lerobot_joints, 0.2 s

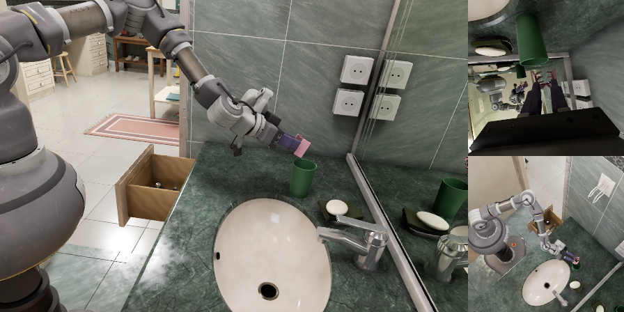R joints -23 72 -53 106 -10 -47 60, 673 -197 341, 86 -29 -42, 33 95 1, 22. Torso joints 218. Camera 44 -681 677, 59 67 -45, 78 -62 9
{"j1.pos": -23.1, "j2.pos": 71.8, "j3.pos": -53.4, "j4.pos": 105.7, "j5.pos": -10.2, "j6.pos": -47.1, "j7.pos": 59.5, "grip.pos": 23, "t1.pos": 217.7}

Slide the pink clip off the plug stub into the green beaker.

{"j1.pos": -19.8, "j2.pos": 74.2, "j3.pos": -53.4, "j4.pos": 102.0, "j5.pos": -9.4, "j6.pos": -48.4, "j7.pos": 59.1, "grip.pos": 20, "t1.pos": 217.5}
